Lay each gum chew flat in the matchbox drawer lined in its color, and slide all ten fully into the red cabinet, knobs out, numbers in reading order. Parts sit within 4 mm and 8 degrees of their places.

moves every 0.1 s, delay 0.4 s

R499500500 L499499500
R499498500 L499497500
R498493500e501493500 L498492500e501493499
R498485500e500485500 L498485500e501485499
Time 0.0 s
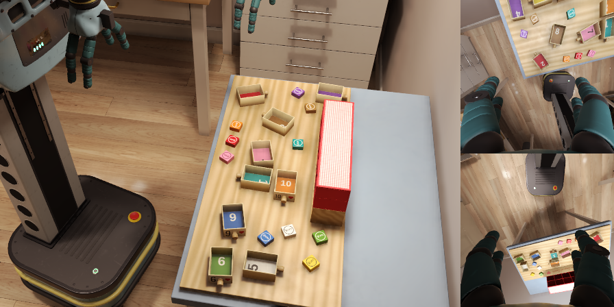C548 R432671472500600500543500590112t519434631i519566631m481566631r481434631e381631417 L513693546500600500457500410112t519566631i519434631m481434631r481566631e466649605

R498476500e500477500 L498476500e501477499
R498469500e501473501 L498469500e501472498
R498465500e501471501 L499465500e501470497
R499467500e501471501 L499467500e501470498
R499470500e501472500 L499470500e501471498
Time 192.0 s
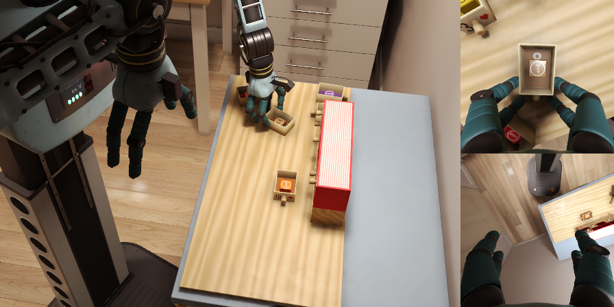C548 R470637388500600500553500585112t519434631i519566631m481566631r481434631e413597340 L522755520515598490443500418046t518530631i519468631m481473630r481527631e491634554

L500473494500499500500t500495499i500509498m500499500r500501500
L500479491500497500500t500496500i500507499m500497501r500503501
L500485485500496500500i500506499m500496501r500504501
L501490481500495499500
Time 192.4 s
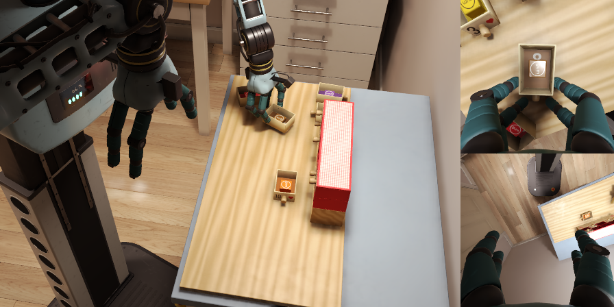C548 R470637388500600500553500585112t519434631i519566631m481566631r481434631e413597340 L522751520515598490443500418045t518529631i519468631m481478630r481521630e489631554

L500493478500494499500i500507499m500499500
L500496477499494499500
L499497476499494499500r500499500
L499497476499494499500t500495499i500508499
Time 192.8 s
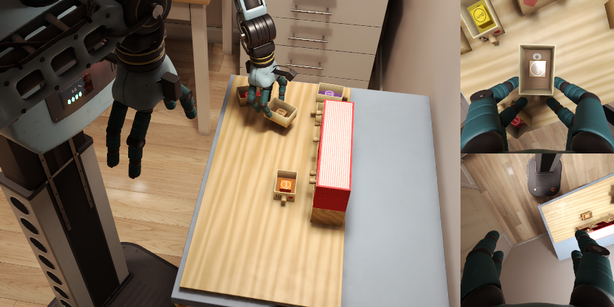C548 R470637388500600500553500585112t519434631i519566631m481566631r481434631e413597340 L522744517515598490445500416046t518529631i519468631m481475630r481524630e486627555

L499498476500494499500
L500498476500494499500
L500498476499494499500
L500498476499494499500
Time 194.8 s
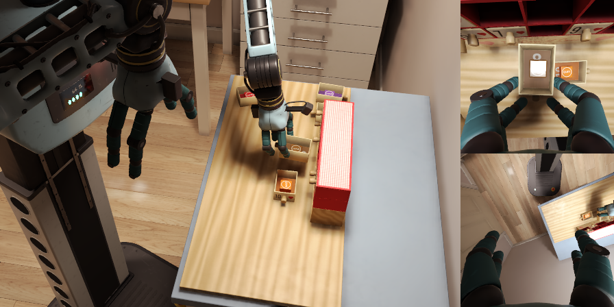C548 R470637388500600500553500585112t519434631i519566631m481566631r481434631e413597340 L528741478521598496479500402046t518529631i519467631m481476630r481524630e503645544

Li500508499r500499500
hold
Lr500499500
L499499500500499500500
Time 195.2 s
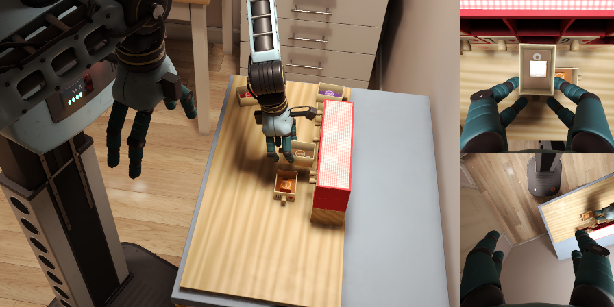C548 R470637388500600500553500585112t519434631i519566631m481566631r481434631e413597340 L529741474522597497482501402045t518529631i519468631m481476630r481523630e506648541

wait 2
Li500508499m500499500r500501500
L500500499500500499500t500496500r500502500
L503500497500499497500i500507499
L506500496500498497500i500508499r500501500
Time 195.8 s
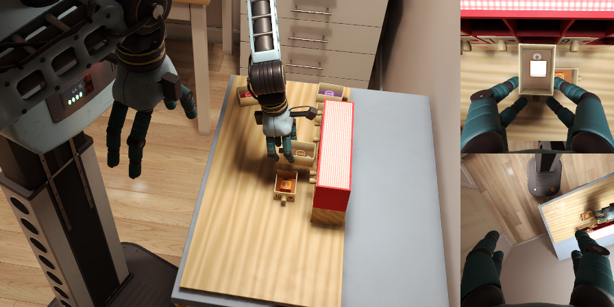C548 R470637388500600500553500585112t519434631i519566631m481566631r481434631e413597340 L529740474522597497483500401045t518529631i519468631m481476630r481523630e506648541

L508500496t500494499m500501500r500499500
L513499497t500495499r500499500
L519499496
L522499496i500507499m500499500r500501500
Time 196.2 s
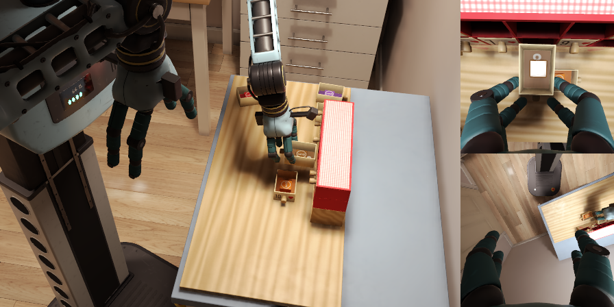C548 R470637388500600500553500585112t519434631i519566631m481566631r481434631e413597340 L530741474524597497484501401046t518530632i519468631m481475630r481524630e507648540

L520499496t500496499
L514499497t500498500i500503500m500499500e506498494
Lt500500501i500501500m500501500r500499500e504498496
Lt500502500i500498500m500498500r500502500
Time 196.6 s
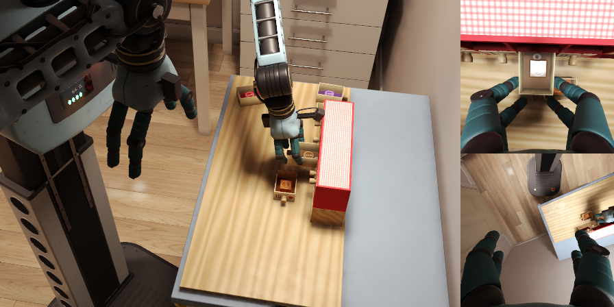C548 R470637388500600500553500585112t519434631i519566631m481566631r481434631e413597340 L536741473524597497485501401046t518529631i519468631m481476630r481524630e508649539

Lt500504500i500496500m500496500r500504500
Lt500508499i500492499m500489500r500511500
Li500493500m500490501r500511501
Lt500503500i500498500m500492501
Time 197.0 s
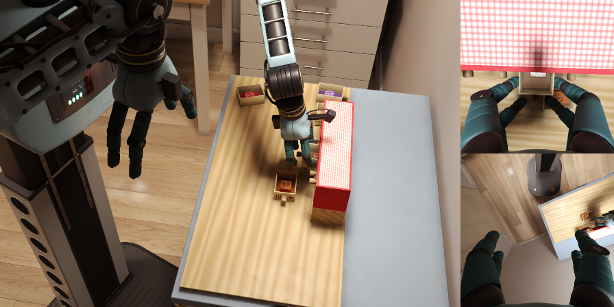C548 R470637388500600500553500585112t519434631i519566631m481566631r481434631e413597340 L540741472525597497485501401047t518530632i519467632m481475630r481524630e509649537

Li500502500
L493499501t500499500
L483499503m500498500
L478499505500500501500r500501500
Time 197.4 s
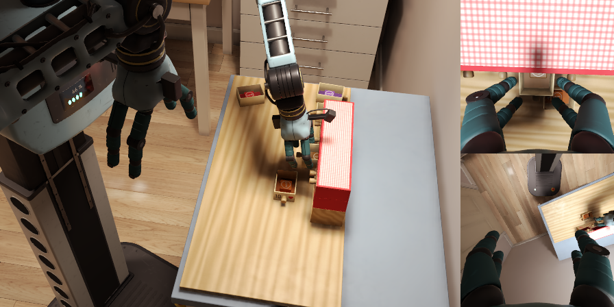C548 R470637388500600500553500585112t519434631i519566631m481566631r481434631e413597340 L540741472525597497485501401061t518538631i519460631m481466631r481534631e509649537

L479500504
L482501500500501501500
L482502495500501501500
L481503488500501502500
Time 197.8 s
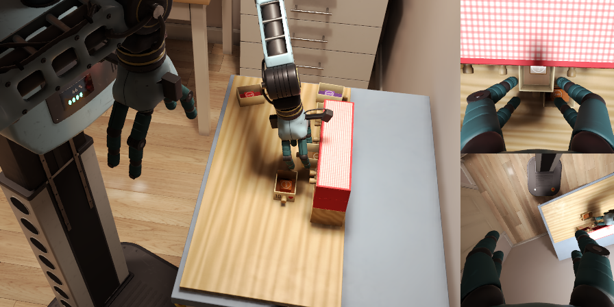C548 R470637388500600500553500585112t519434631i519566631m481566631r481434631e413597340 L537741472525597497485501401058t518537631i519463631m481464631r481536631e509649538

L482505481500501502500
L487505478500501502500
L495503481
L503501487
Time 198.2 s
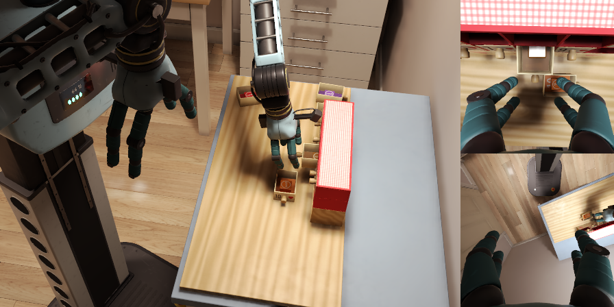C548 R470637388500600500553500585112t519434631i519566631m481566631r481434631e413597340 L531741472523597497484501401058t518537631i519463631m481463631r481537631e508649539

L509498492
L514498495
L518498496
L519499497
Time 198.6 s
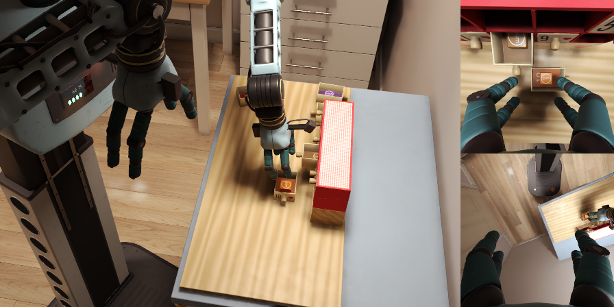C548 R470637388500600500553500585112t519434631i519566631m481566631r481434631e413597340 L528743466521598497483500401058t518537631i519463631m481463631r481537631e511652534

L518499497
L514499497500500500500
hold
hold
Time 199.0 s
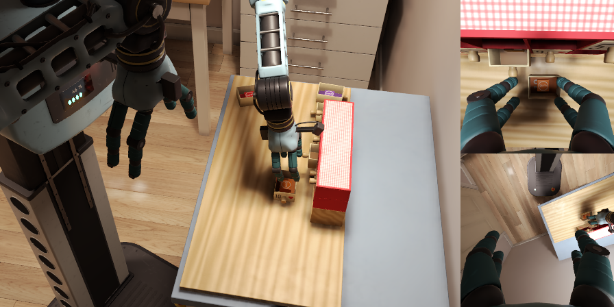C548 R470637388500600500553500585112t519434631i519566631m481566631r481434631e413597340 L533742464521598497483500401058t518537631i519463631m481463631r481537631e512653533

hold
hold
hold
L500499500
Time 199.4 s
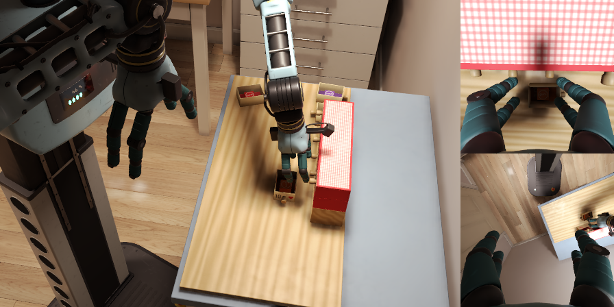C548 R470637388500600500553500585112t519434631i519566631m481566631r481434631e413597340 L537742463521598497483500401058t518537631i519463631m481463631r481537631e513653532

hold
L500499501
hold
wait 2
L498500501500497500500
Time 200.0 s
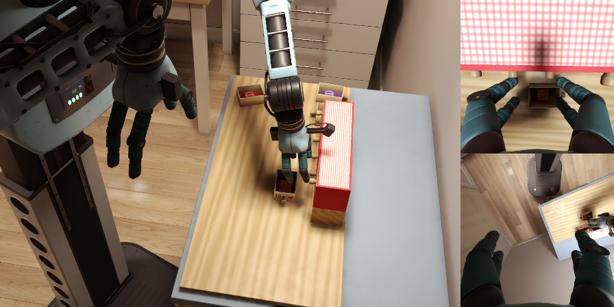C548 R470637388500600500553500585112t519434631i519566631m481566631r481434631e413597340 L537742463521598497483500401058t518537631i519463631m481463631r481537631e513653532

L494500503500493500500t500501500i500499500m500499500r500501500
L486500507500482501500i500498500
L477501513500470502500
L470502518500459503500i500499500r500501500
L467502521500453504500
